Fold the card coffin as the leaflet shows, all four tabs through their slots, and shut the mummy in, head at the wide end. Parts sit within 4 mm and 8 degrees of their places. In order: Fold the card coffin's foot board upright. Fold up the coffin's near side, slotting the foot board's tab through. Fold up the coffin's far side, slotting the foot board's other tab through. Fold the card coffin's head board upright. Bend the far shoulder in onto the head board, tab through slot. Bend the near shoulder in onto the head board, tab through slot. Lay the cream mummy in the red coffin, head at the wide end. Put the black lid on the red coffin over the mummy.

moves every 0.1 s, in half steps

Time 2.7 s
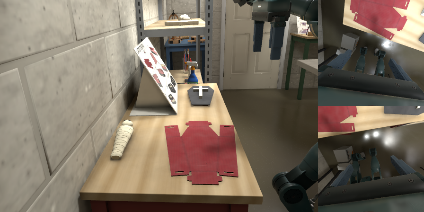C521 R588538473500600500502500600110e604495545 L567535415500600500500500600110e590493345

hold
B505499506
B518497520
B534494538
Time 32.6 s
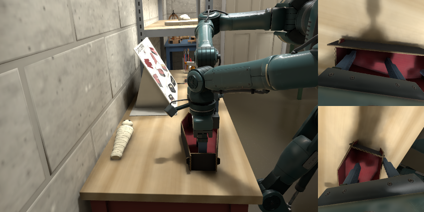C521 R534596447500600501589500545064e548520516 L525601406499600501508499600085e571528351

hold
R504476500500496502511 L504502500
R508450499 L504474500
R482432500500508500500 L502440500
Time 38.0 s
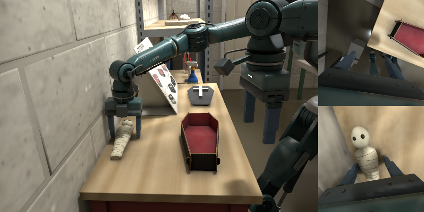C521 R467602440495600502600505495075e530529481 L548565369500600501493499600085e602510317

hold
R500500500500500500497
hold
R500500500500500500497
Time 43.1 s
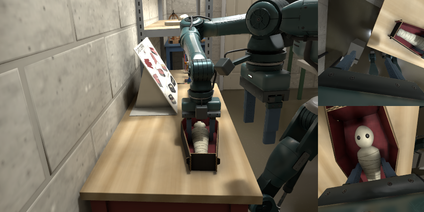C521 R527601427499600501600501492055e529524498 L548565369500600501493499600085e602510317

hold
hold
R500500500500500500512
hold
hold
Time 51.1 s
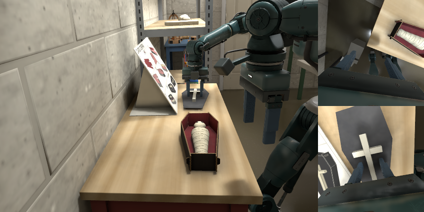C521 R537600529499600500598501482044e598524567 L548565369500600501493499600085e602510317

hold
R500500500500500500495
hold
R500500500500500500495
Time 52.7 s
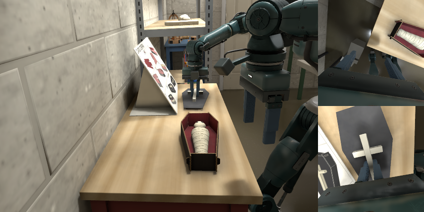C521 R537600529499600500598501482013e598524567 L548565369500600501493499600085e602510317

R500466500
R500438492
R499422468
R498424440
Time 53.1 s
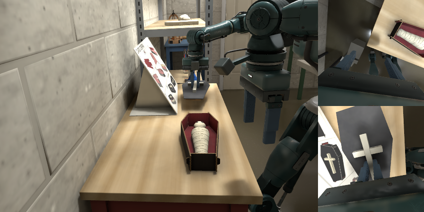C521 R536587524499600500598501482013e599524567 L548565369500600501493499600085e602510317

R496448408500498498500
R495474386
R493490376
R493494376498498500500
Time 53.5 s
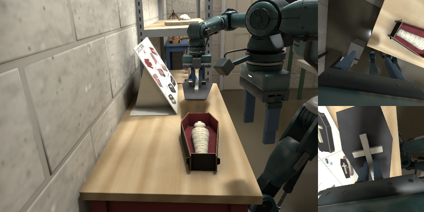C521 R535581500500600500599500483013e580520563 L548565369500600501493499600085e602510317

R495498376498496500500
R495498376e383470427
R493496376e385468411
R489494377500498500500e394470400
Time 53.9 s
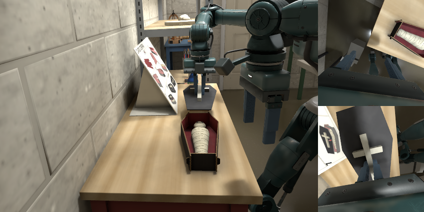C521 R533581473500600500599500485013e555514548 L548565369500600501493499600085e602510317

R489494375e406476394
R487492375498496500500e420480391
R487488375e434482389
R483486377498496500500
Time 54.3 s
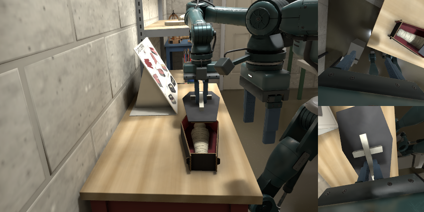C521 R530579447500600499599500487013e537509523 L548565369500600501493499600085e602510317

R481490379
R481502387498496500500
R485524417
R490538454500496502500
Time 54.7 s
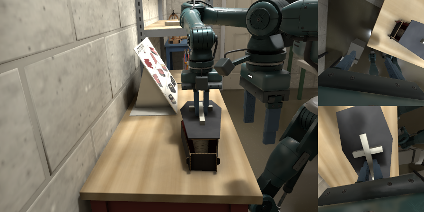C521 R527581426500600499599500490013e530510501 L548565368500600501493499600085e602510317

R495528482500498502500
R496510496
hold
hold
hold
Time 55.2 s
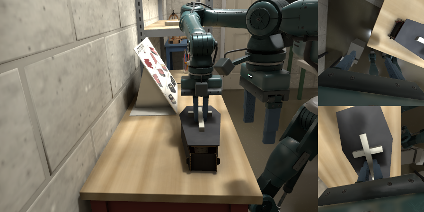C521 R526584425500600499600500490013e529512498 L548565369500600501493499600085e602510317

hold
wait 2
R498510500498500502500
R496520500498498504500
R498524500498498504500
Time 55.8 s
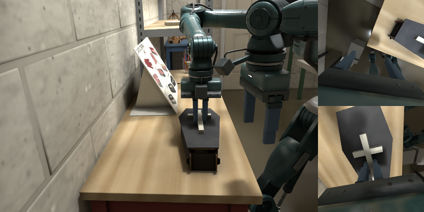C521 R526586425498600498600502491013e529513498 L548565369500600501493499600085e602510317

R500520500
R500516500
R500512500
R500508498
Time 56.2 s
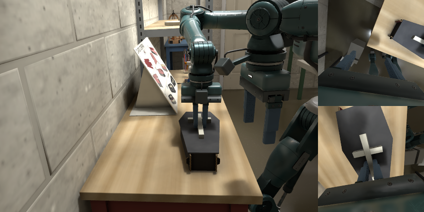C521 R526589425498600498600502491013e529515498 L548565368500600501493499600085e602510317

hold
R500504500
hold
R500500500500500500500
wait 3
R500500500500500500517
hold
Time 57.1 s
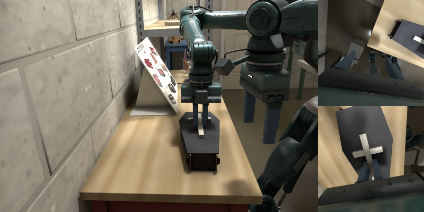C521 R526589425498600498600502491016e529515498 L548565369500600501493499600085e602510317

hold
hold
hold
R500480500
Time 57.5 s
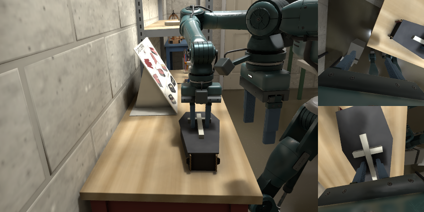C521 R526589425498600498600502491030e529515498 L548565369500600501493499600085e602510317

R500456500
R505434518
R512424545
R519424569
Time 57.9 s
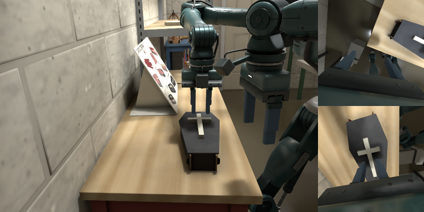C521 R527577429497600498600502491030e531509504 L548565368500600501493499600085e602510317

R523434581500500500500
R523446577
R519460565
R510476538
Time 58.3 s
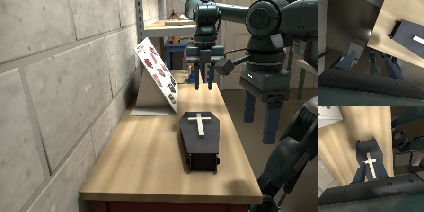C521 R532564445497600497600503491030e537504521 L548565369500600501493499600085e602510317

R503492514
hold
hold
hold
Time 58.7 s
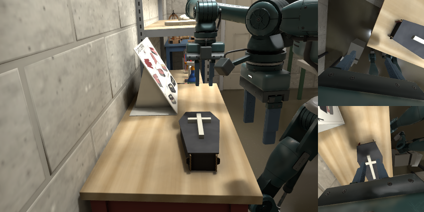C521 R532563447497600498600502491030e537504522 L548565368500600501493499600085e602510317

hold
hold
hold
hold
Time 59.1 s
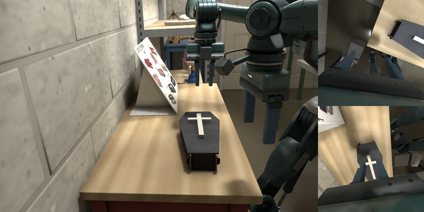C521 R532563447498600498600502491030e537504522 L548565369500600501493499600085e602510317

hold
hold
hold
hold
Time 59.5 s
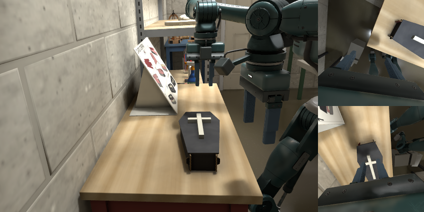C521 R532563447498600498600502491030e537504522 L548565369500600501493499600085e602510317

done
